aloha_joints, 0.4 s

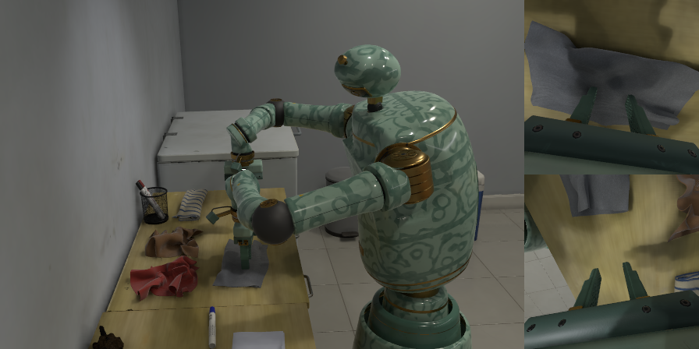R joints 105 45 -89 117 126 -112 19, 476 -178 855, -1 -1 -100, 100 -1 -1, 36. L joints 94 18 -92 101 111 -104 109, 478 30 766, -1 -1 -100, -12 -99 1, 47. Torso joints 185. Base. Camera 476 1404 1482, -3 -94 -33, -100 4 -3
[1.648, 0.323, -1.609, 1.764, 1.941, -1.815, 1.904, 0.42, 1.834, 0.783, -1.546, 2.040, 2.205, -1.952, 0.332, 0.33, 0.185, 0.000, 0.000, 0.000]

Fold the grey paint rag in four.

[1.635, 0.318, -1.612, 1.753, 1.925, -1.807, 1.895, 0.42, 1.833, 0.782, -1.546, 2.038, 2.205, -1.952, 0.330, 0.33, 0.185, 0.000, 0.000, 0.000]
